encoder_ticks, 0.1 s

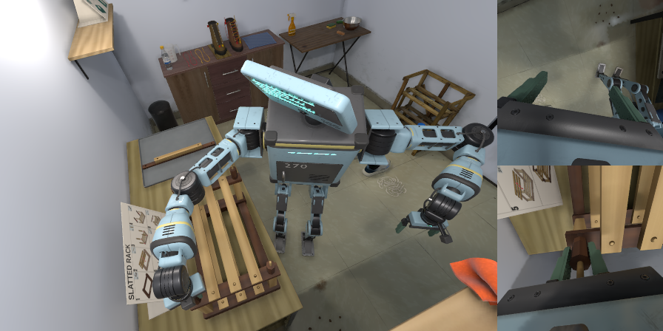R joints 107 36 -82 53 86 -97 163, 622 -360 262, 1 0 -100, -57 82 -1, 29. L joints 116 101 -116 135 -103 80 -145, 261 435 135, 0 0 -100, 0 -100 0, 110. Torso joints 481. Base. Camera 723 -89 1084, -62 -16 -77, -14 99 -9
3267,2455,1112,2654,3021,946,3901,29,3372,3203,727,3580,881,2959,394,110,481,0,0,2048

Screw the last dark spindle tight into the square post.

3266,2454,1112,2651,3021,947,3897,25,3372,3202,727,3580,881,2959,395,110,481,0,0,2048
